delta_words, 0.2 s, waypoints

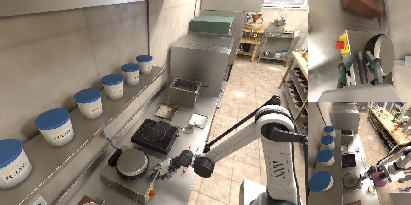R -5 946 587, -73 68 -2, -65 -69 31, 42. Camera 1976, 0 56 83, 100 0 0

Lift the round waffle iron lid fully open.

R left 4 down 4 close 3
